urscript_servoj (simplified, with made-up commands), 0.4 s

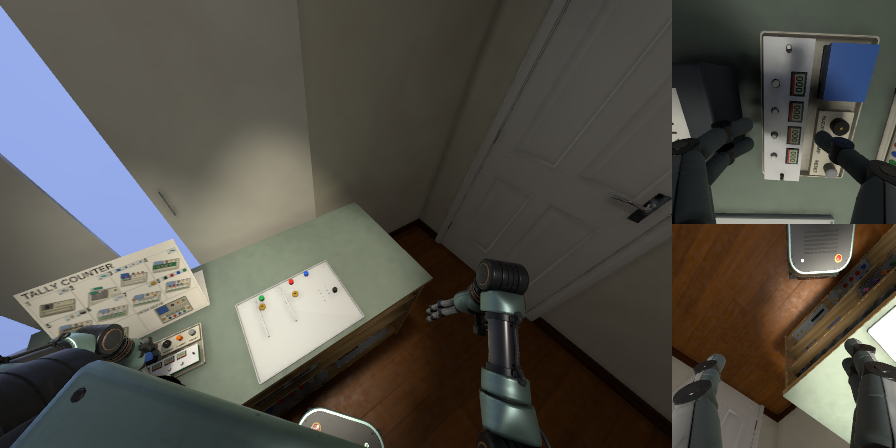R joints 10 5 106 5 -115 -89, 452 -258 1014, 0 0 -100, 0 100 0, 126, tips 0 -75 146, 12 74 147, -12 74 147. L joints -50 67 80 80 -38 -156, 162 606 856, -1 -2 -100, 75 66 -2, 65, tips 0 41 140, 12 -40 142, -12 -40 142. Torso joints 902. Base. Head 14 46. Camera 131 21 1664, 68 16 -72, 23 -97 0
right: servoj([0.1668, 0.0836, 1.8464, 0.0923, -2.0113, -1.5453])
right: rq_move(0)
right: set_thumb([0.000, -0.075, 0.146])
right: set_index([0.012, 0.074, 0.147])
right: set_middle([-0.012, 0.074, 0.147])
left: servoj([-0.8735, 1.1646, 1.3951, 1.4025, -0.6594, -2.7173])
left: rq_move(125)
left: set_thumb([0.000, 0.041, 0.140])
left: set_index([0.012, -0.040, 0.142])
left: set_middle([-0.012, -0.040, 0.142])
set_torso([0.902])
set_base([0.000, 0.000, 0.0000])
set_head([0.2369, 0.8012])

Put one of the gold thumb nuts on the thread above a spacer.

right: servoj([0.1671, 0.0847, 1.8452, 0.0935, -2.0108, -1.5450])
left: servoj([-0.8260, 1.1434, 1.4384, 1.2989, -0.7134, -2.6341])
set_base([0.000, 0.000, -0.0003])
